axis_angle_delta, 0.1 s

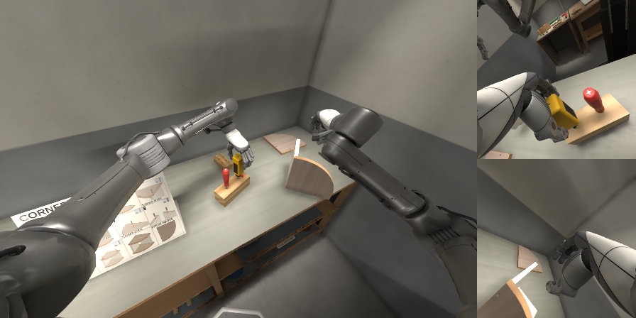R 691 -256 360, 42 -12 -90, 91 8 41, 48, tips 13 19 134, 25 83 135, 6 83 135, -11 84 131. L 694 48 194, 1 0 -100, 57 82 0, 70, tips 12 -8 134, 25 -94 135, 6 -94 135, -12 -95 131. Base. Head 4 42. Camera 141 5 710, 74 5 -67, 7 -100 0

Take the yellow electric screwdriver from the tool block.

right position: 0.0 0.0 0.0; gripper: 4.9; thumb: 0.0 -0.1 -0.1; index: 0.0 0.0 0.0; middle: 0.0 0.0 0.0
left position: 0.0 0.0 -3.3; rotation: -0.46 -0.85 0.25 0.1; gripper: 7.0; thumb: 0.0 0.0 0.0; index: 0.0 0.0 0.0; middle: 0.0 0.0 0.0; ring: 0.0 0.0 0.0
base: 0.0 0.0 0.0
